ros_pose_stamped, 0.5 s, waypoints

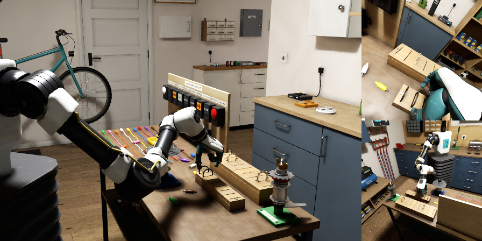R 497 -509 83, 13 11 -99, 64 -77 0, 34, tips 15 13 125, 15 80 126, 7 43 74, -10 40 66, -21 39 60. Base. Camera -752 -785 581, 93 28 -25, 29 -96 1
pose: {position: {x: 0.4975, y: -0.5090, z: 0.0827}, orientation: {x: -0.937, y: -0.339, z: -0.079, w: 0.031}}
gripper: {position: 0.0337}
thumb: {thumb_x: 0.0150, thumb_y: 0.0131, thumb_z: 0.1245}
index: {index_x: 0.0149, index_y: 0.0802, index_z: 0.1258}
middle: {middle_x: 0.0066, middle_y: 0.0434, middle_z: 0.0743}
ring: {ring_x: -0.0097, ring_y: 0.0401, ring_z: 0.0662}
little: {little_x: -0.0210, little_y: 0.0392, little_z: 0.0596}
base: {forward: 0.0000, left: 0.0000, turn_left: 0.000}

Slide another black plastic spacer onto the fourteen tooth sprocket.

pose: {position: {x: 0.4984, y: -0.5088, z: 0.0530}, orientation: {x: -0.934, y: -0.345, z: -0.086, w: 0.030}}
thumb: {thumb_x: 0.0151, thumb_y: 0.0123, thumb_z: 0.1245}
index: {index_x: 0.0150, index_y: 0.0800, index_z: 0.1258}
middle: {middle_x: 0.0063, middle_y: 0.0434, middle_z: 0.0746}
ring: {ring_x: -0.0106, ring_y: 0.0401, ring_z: 0.0658}
little: {little_x: -0.0215, little_y: 0.0392, little_z: 0.0593}
base: {forward: 0.0001, left: 0.0000, turn_left: 0.000}
